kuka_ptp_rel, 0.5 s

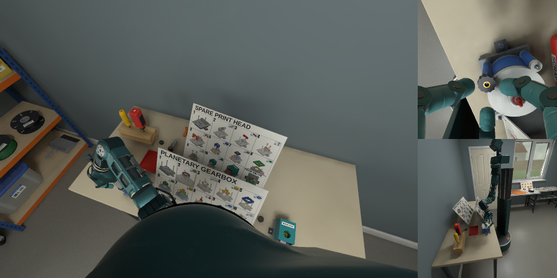R joints -28 27 77 38 -90 113, 462 283 125, 0 0 -100, 17 -98 0, 33, tips 0 -25 152, 21 12 152, -21 12 152. Torso joints 828. Base. Camera 100 -17 861, 55 -13 -82, -23 -97 0

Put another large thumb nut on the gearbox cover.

PTP_REL {A1 7.14, A2 3.01, A3 -1.06, A4 -0.15, A5 -1.53, A6 0.55}
GRIP(33.0)
